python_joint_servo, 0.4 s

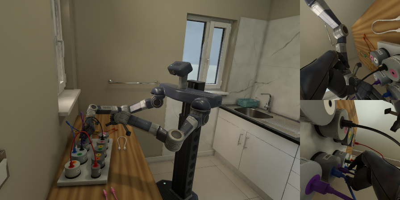R joints 43 68 -57 52 108 -68 -135, 691 -246 950, 80 23 -55, -27 96 0, 6, tips 14 35 123, 15 69 126, 6 44 74, -10 40 65, -21 39 59. L joints 9 80 -71 65 124 -56 -128, 533 -178 1041, 49 -74 -47, 83 55 0, 15, tips 17 -25 107, 17 -68 108, 7 -44 74, -10 -40 66, -21 -39 59. Torso joints 518. Base. Camera 983 809 1504, -61 -75 -26, -79 61 6
right.servo_j([0.753, 1.187, -0.993, 0.903, 1.893, -1.181, -2.354])
right.gripper.move(0.006)
right.move_thumb(0.014, 0.035, 0.123)
right.move_index(0.015, 0.069, 0.126)
right.move_middle(0.006, 0.044, 0.074)
right.move_ring(-0.010, 0.040, 0.065)
right.move_little(-0.021, 0.039, 0.059)
left.servo_j([0.152, 1.400, -1.237, 1.136, 2.169, -0.972, -2.230])
left.gripper.move(0.015)
left.move_thumb(0.017, -0.025, 0.107)
left.move_index(0.017, -0.068, 0.108)
left.move_middle(0.007, -0.044, 0.074)
left.move_ring(-0.010, -0.040, 0.066)
left.move_little(-0.021, -0.039, 0.059)
torso.move(0.518)
base.move(0.000, 0.000, 0.000)

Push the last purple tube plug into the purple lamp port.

right.servo_j([0.733, 1.199, -0.980, 0.854, 1.901, -1.190, -2.380])
right.gripper.move(0.022)
right.move_thumb(0.016, 0.018, 0.125)
right.move_index(0.015, 0.067, 0.126)
right.move_ring(-0.010, 0.040, 0.066)
right.move_little(-0.021, 0.040, 0.058)
left.servo_j([0.149, 1.401, -1.237, 1.130, 2.170, -0.973, -2.232])
left.gripper.move(0.016)
left.move_thumb(0.017, -0.025, 0.106)
left.move_little(-0.022, -0.039, 0.058)
base.move(0.000, 0.000, -0.001)
